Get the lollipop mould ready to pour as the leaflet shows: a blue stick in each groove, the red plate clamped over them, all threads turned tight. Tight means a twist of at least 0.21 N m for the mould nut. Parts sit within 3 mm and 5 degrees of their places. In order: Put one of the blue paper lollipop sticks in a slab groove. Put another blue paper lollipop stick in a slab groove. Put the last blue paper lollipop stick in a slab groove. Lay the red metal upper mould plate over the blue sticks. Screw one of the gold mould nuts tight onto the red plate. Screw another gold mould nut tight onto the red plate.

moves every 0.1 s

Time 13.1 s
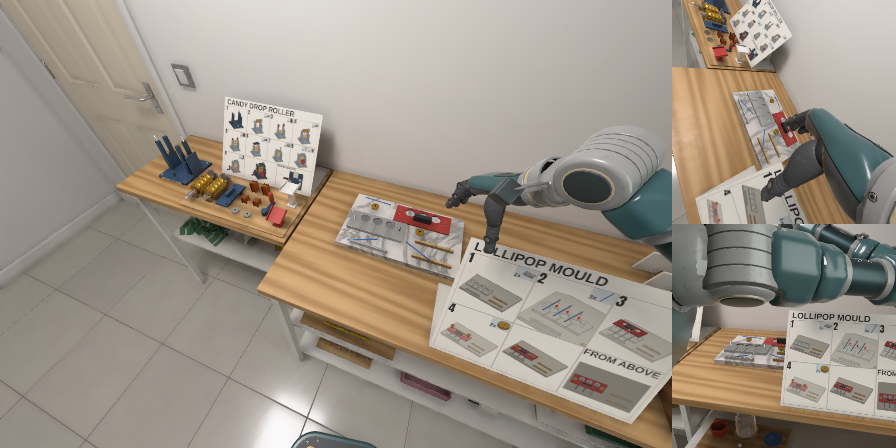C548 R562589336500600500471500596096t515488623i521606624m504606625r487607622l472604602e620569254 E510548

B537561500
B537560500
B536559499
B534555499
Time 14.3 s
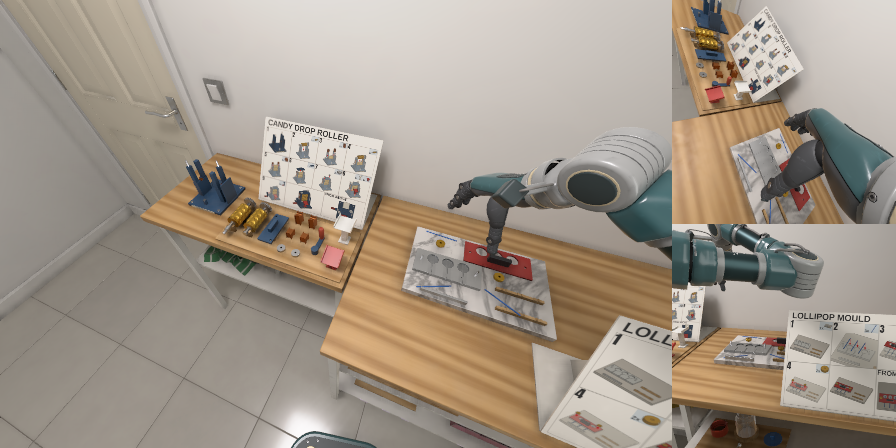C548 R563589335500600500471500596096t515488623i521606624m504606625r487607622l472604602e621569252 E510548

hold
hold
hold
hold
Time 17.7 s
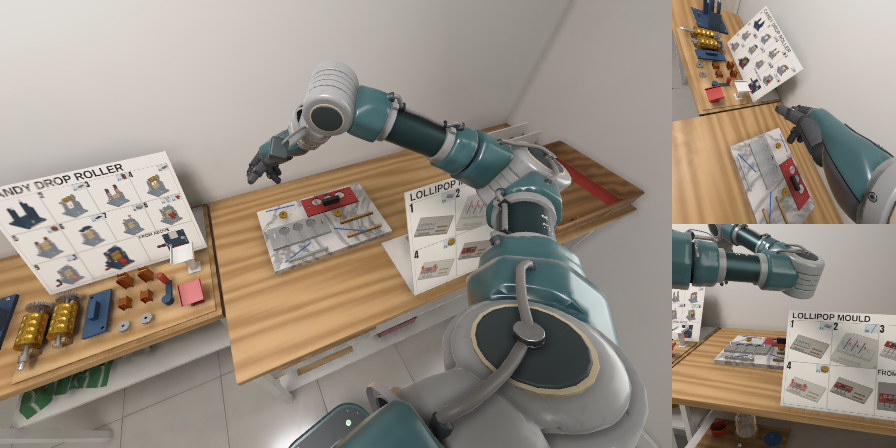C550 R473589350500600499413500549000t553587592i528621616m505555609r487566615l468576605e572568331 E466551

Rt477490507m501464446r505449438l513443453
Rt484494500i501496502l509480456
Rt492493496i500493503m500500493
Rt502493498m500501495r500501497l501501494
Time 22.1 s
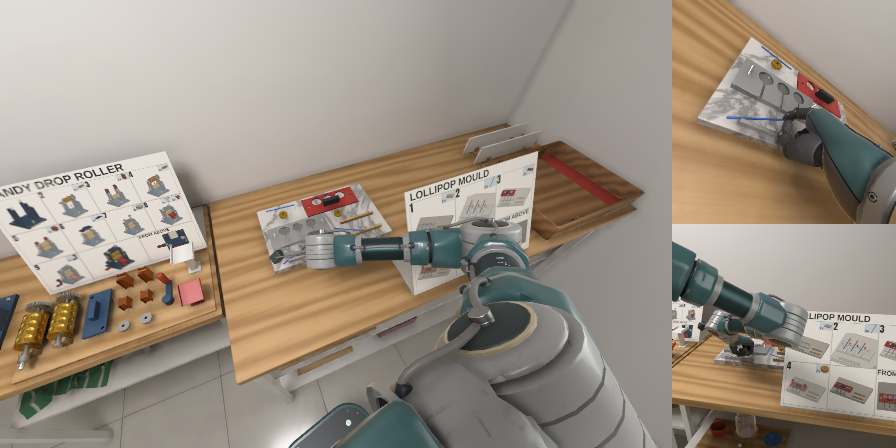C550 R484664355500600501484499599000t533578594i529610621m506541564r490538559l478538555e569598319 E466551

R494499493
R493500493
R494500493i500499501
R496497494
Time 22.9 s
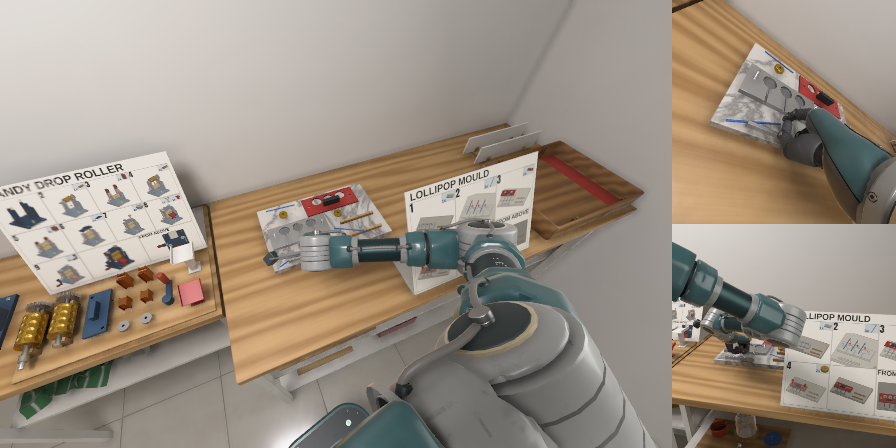C550 R481661353500600500484500599000t533578594i529609622m506541564r490538559l478538555e568599319 E466551

hold
R500499499
R500495499
R500488499
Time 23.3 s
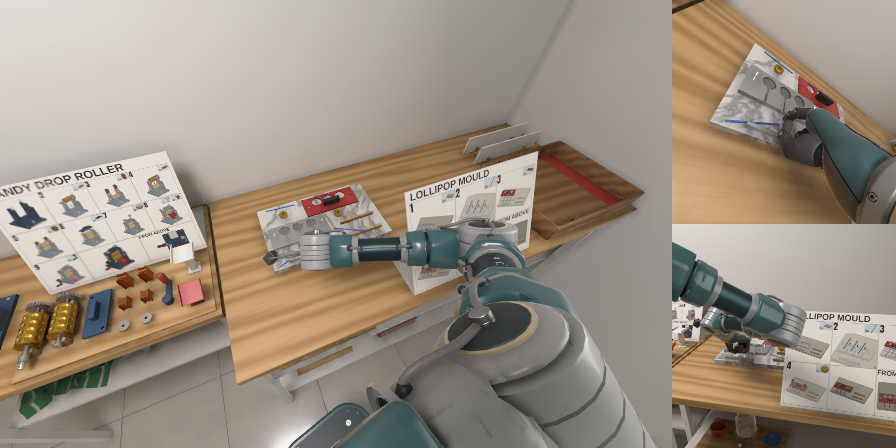C550 R482660353501600500484500599000t533578594i529610621m506541564r490538559l478538555e568598319 E466551

R499487499
R499493499
hold
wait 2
Rt499492509i497499501
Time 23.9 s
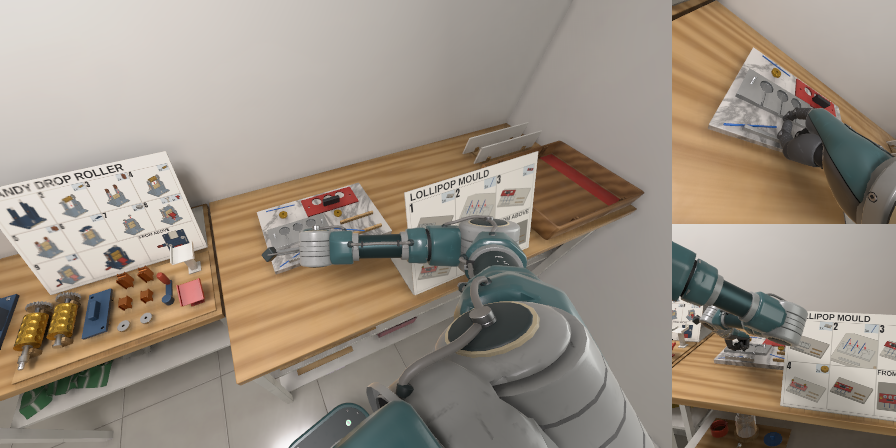C550 R481657353501600500484500599000t533578594i529610621m506541564r490538559l478538555e568597320 E466551

Rt496467527i493498502m500500503r500500501
Rt491438531i491496502m501502507r500500502l500500501
Rt487425519i492496502m501501507r500501505l501501503
Rt486442504i493497501m501501505l501500503
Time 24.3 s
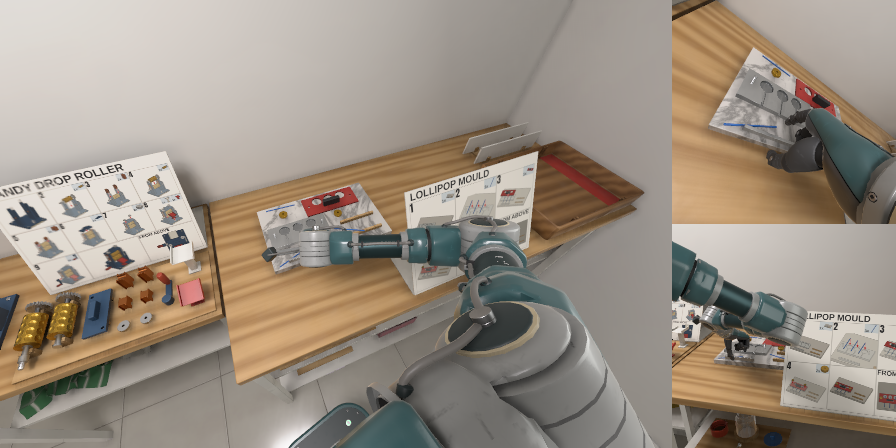C550 R481657353501600500484500599038t525522627i520607623m506542570r490538561l478538556e568597320 E466551

Rt490466496m500502504
Rl500500501
Rr500501501l500501501
hold
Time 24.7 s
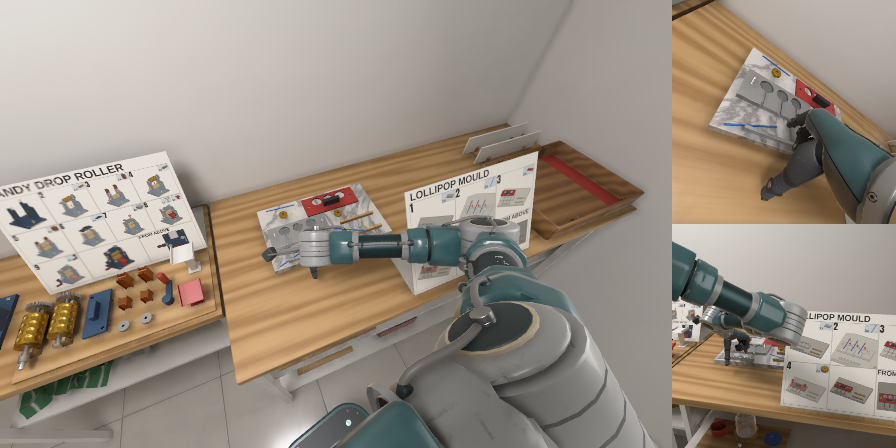C550 R481657353501600500484500599071t515488623i515606624m506544574r490539564l479538558e568597320 E466551

R499498499500499500500t500506501i500489502r500502502l500501501e501496503
R497496499500498500500t500511501i500484500r500501502e501495503
R495495499500496500500t500512501i500485497e500496503
R492495498500494500500t500511499i500488490
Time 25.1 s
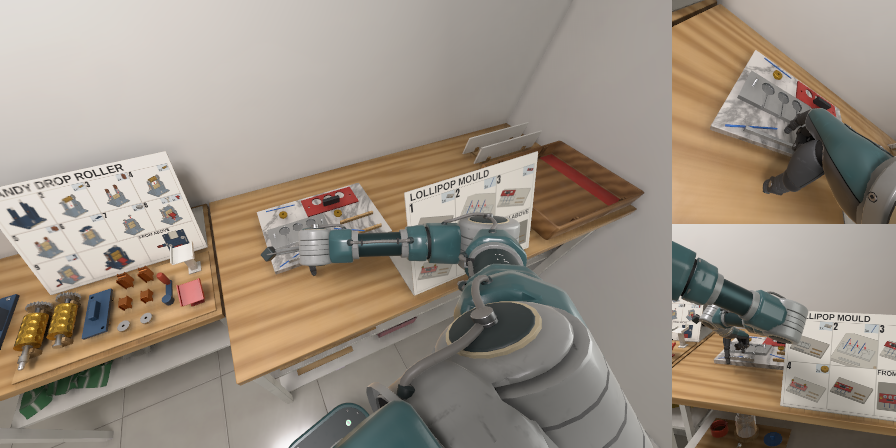C550 R480656353500600500481500598053t515498624i515589624m506544574r490540566l478539559e568596321 E466551

R490497498500492500500t500511493i501488484
R488498498500491501500t500513485i501489487
R487499498500489501500t500510484i501490492
R486500498500488500500t501509489i501491498
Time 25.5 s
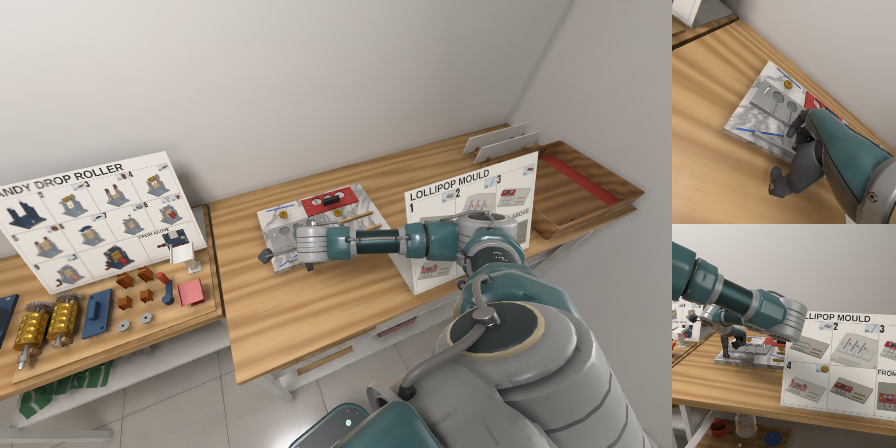C550 R477655352500600500471500596032t516513614i516576608m506544574r490540566l478539559e567596322 E466551

R484501498500487500500t501511495i501489500
R483502498500487500500t501510498i501490500
R483502499500487501500t501510499i501495500
R485502498500488501500t501507500i500497500
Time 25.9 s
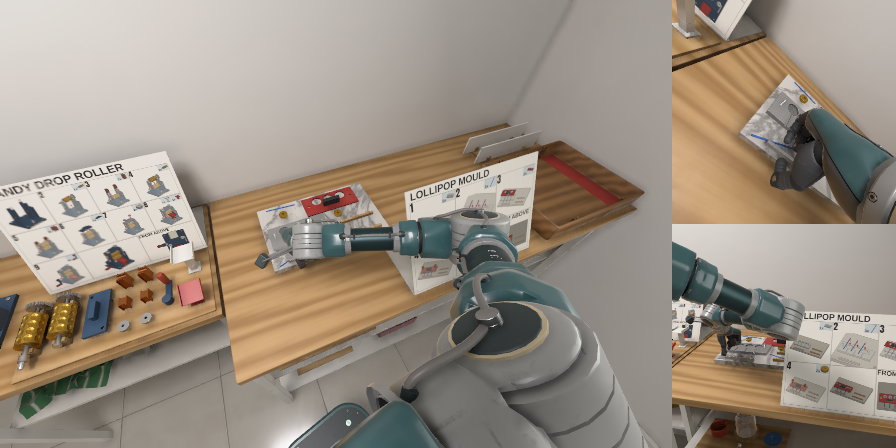C550 R469656352500600500451500587013t517526606i518563608m506544574r490540566l478539559e564596323 E466551

R486503498500489500500t501506500
R487504498500490500500t500497500i501497499
R488505498500491500500t500503497i502491496m500500498r500500498l501500499
R490505499500492501500t500501500i500499500m499500500r499500500l501500500
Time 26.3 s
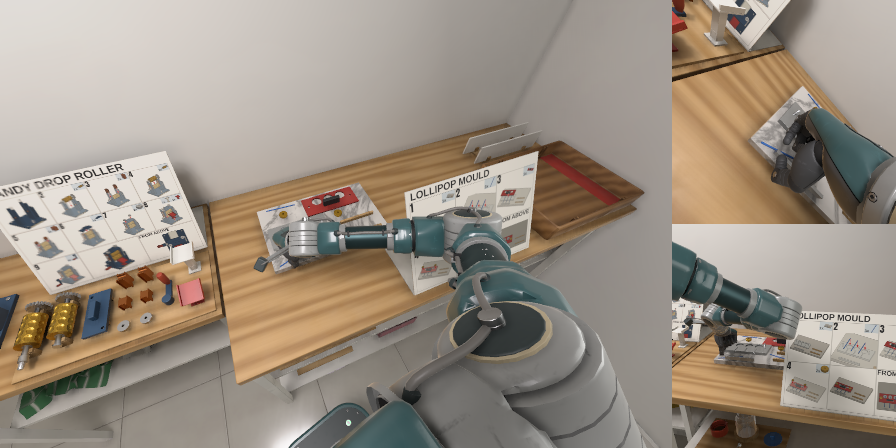C550 R464658352500600500439500579008t517529606i519559607m506544574r490540566l479539559e561596324 E466551

R492506499500493501500t500503500i499502501m500500501
R494507498500495500500t500501501r500500501l500500501
R497507498500497500500
R498507498
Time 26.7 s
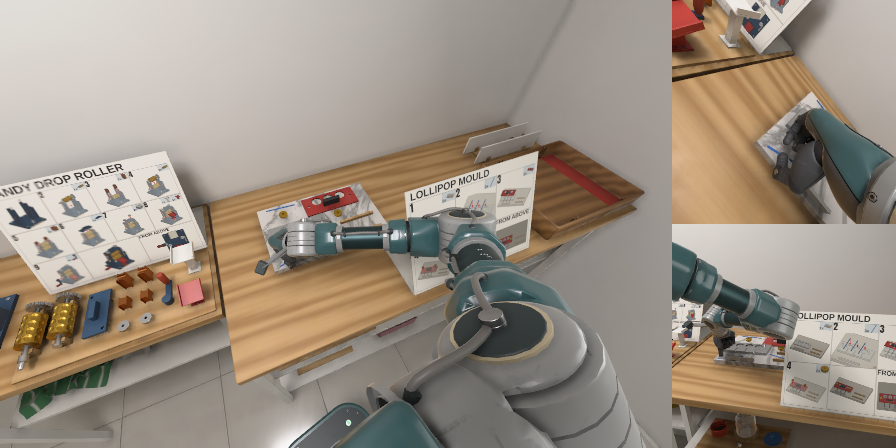C550 R461661351500600500433500574005t517532606i518561607m506544575r490540566l479539559e560597324 E466551

R500505499e499499501
R500502499
R500500500501500500500
R500500498
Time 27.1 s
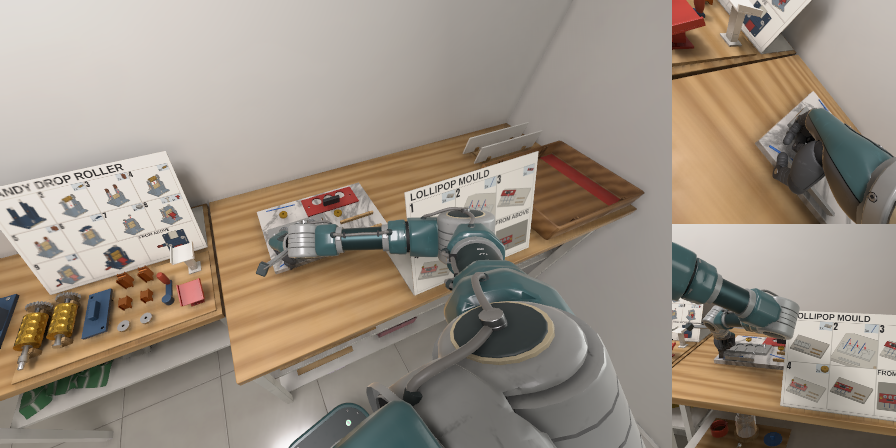C550 R461663352499600500433500574005t517532606i518561607m506544575r490540566l479539560e559597325 E466551

hold
R500500498
R499503498
R498505498500500499500
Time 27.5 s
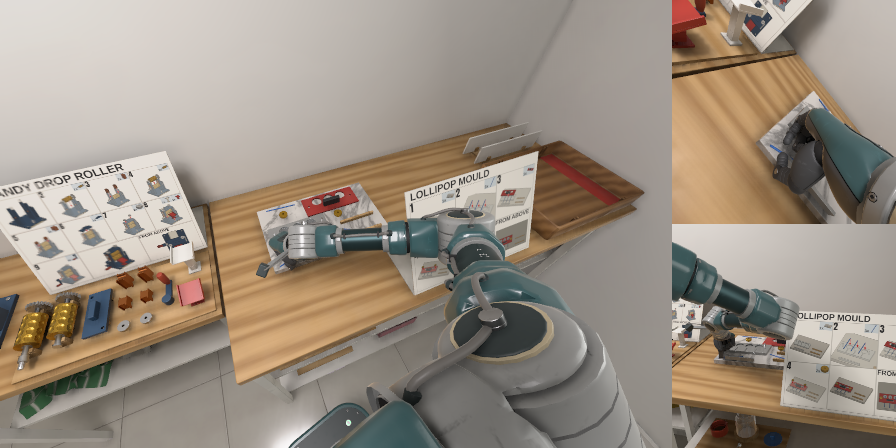C550 R461663351500600500433500574005t517532606i518561607m506544575r490540566l479539560e559597324 E466551

R498506498
R499505498
R500505498
R500505499
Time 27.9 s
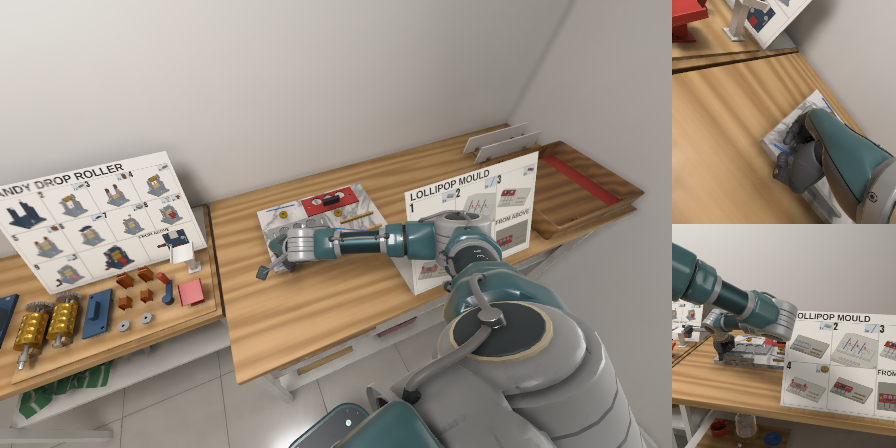C550 R461666351500600500433500574005t517532606i518561607m506544575r490540566l479539560e558598324 E466551

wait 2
R500500498i500501501
hold
Rt500502501i500499501
Rt500505500i500495500
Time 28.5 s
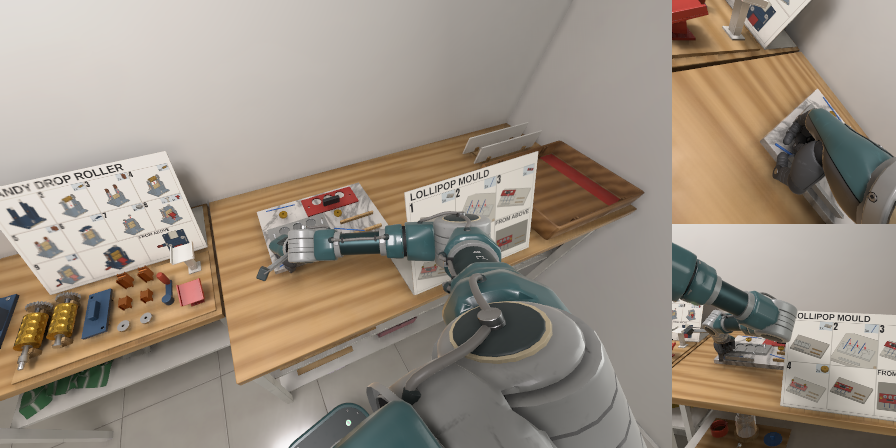C550 R461666351500600500433500574005t517533606i518561608m506544575r490540566l479539560e558599324 E466551

hold
Ri501495500
Ri501495500
Rt500501500i501495500
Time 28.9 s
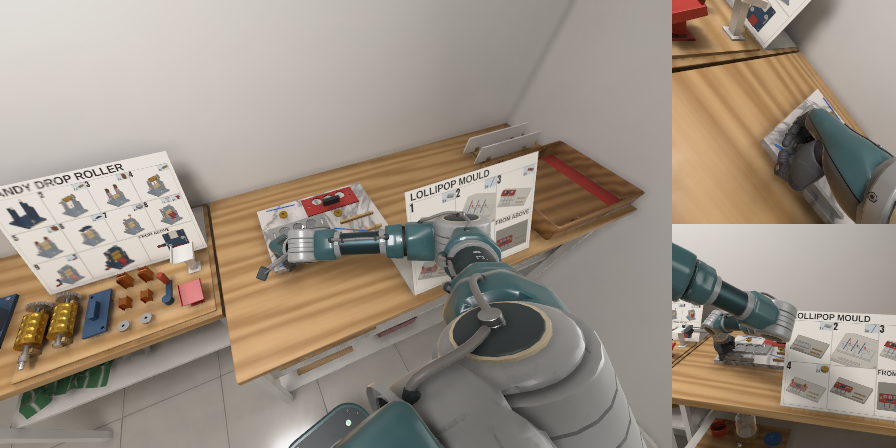C550 R461666351500600500433500574000t517537606i519557608m506544575r490540566l479539560e558599324 E466551

Rt500502501i500495500
Rt500502500
Rt500504500i500497500
Rt500500499i500499499
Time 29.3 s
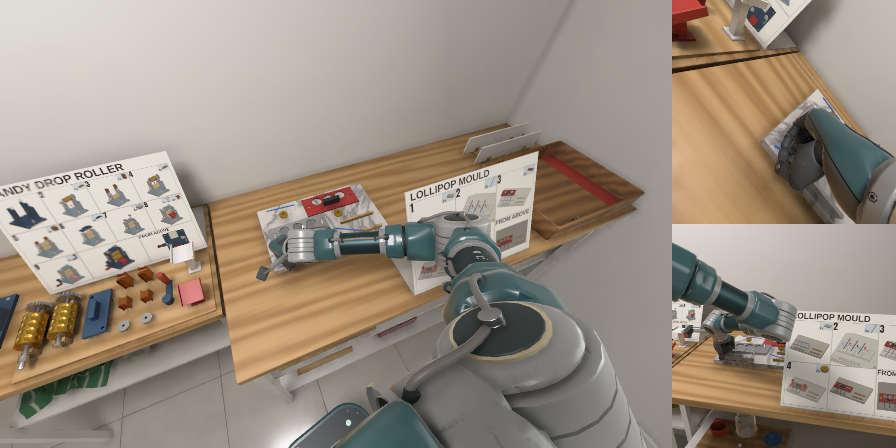C550 R460666351500600500433500574000t517539607i519553608m506544575r490540566l479539560e558599324 E466551

Rt501502498i501497498m500500498r500500499l500500499
Rt501503497i501495497m500500497r500500497l501500497
Ri501496498m500500497
R500500498m500500497r500500497l501500497
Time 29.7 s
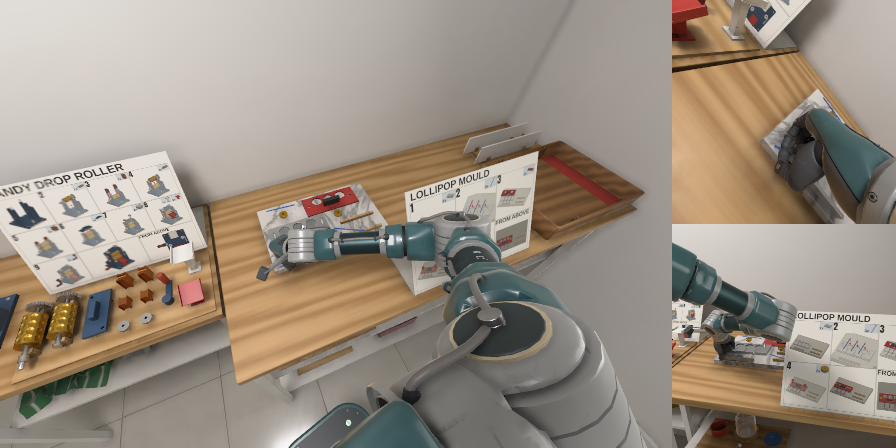C550 R461666351500600500433500574000t518538606i519553608m507544572r490540564l479539557e558599324 E466551

R501493501500505500500m500500497r500500497l500500497
R501485505500512500500m500500497r500500497
R502482511501521500500m500500497r500500497l500501498
R503485515501529500500
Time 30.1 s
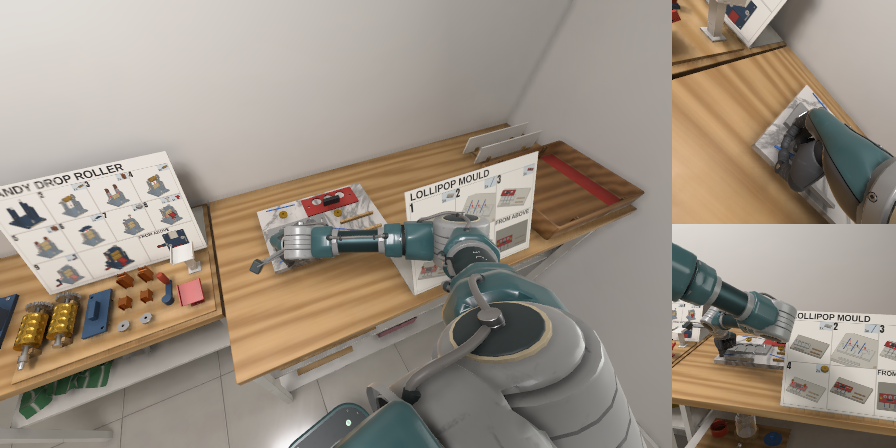C550 R461662354500600500446500584000t518538606i519553608m507544568r490540560l479539554e557599324 E466551

R504489517500534500500m500500497r500501498l500501499
R504491518500536500500e476509500
R505492519501537499500
R505493520501537499500m500501499r499501499l500501499
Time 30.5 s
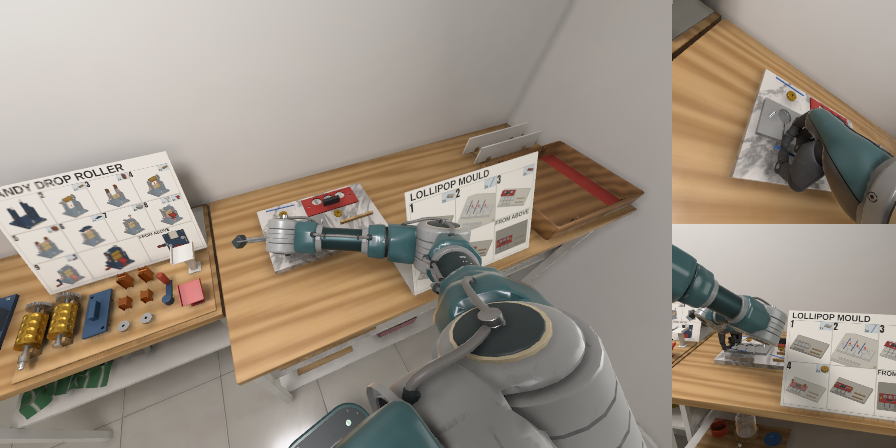C550 R463658362500600499493501600000t518538606i519553608m507544565r490541558l479540553e548604323 E466551

R505495519501537499500
R505496519501537499500
R505497519501537499500e464503501
R505498519501537500500e463500501
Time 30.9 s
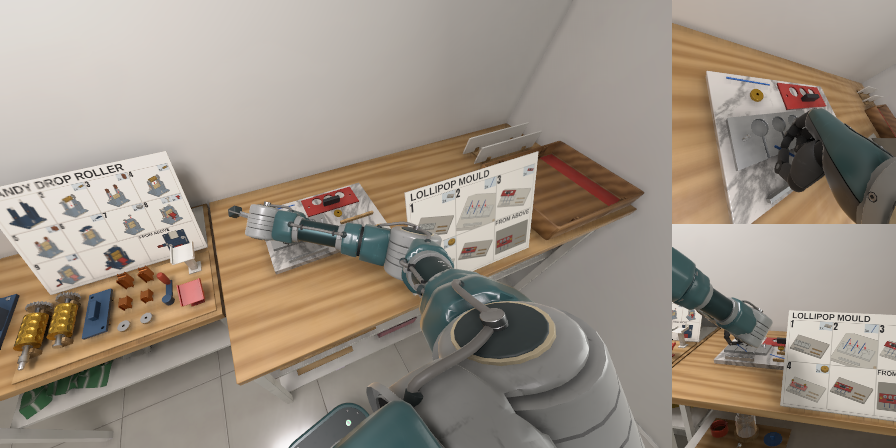C550 R466657370500600499544501590000t518538606i519553608m507545565r490541558l478541552e535607322 E466551

R505499519501536500500e462498501
R505500518501536499500e461495500
R505501517501533499500
R504503514501529499500
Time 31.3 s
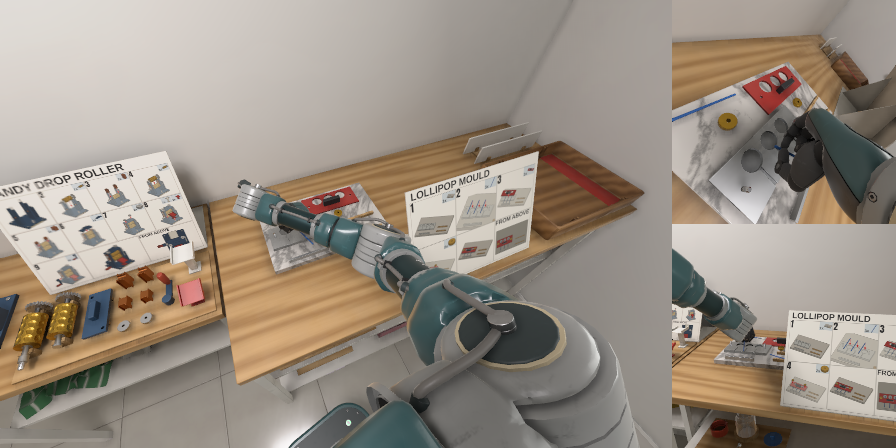C550 R468658378500600499583501556000t518538606i519553608m507545565r490541558l478541552e520605322 E466551

R504507509501522500500
R503510505501514500500
R502507502501507500500
hold
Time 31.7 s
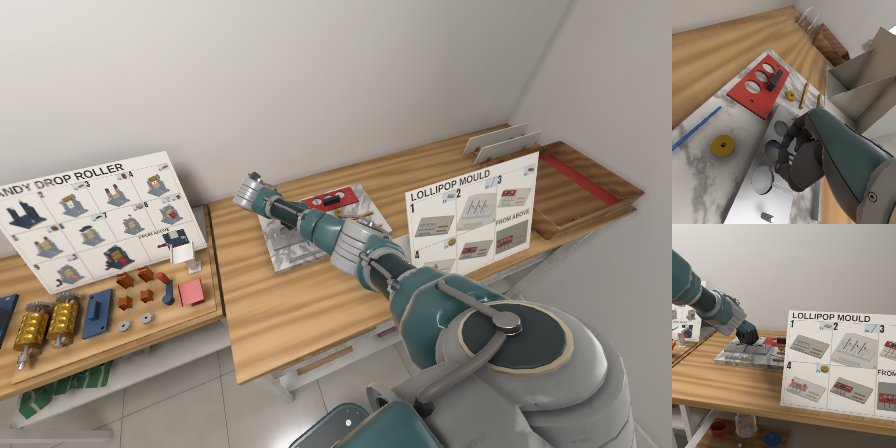C550 R469661381500600500593500536000t518538606i519553608m507545565r490541558l478541552e512603321 E466551

hold
hold
R500500498
R500502498500502500500
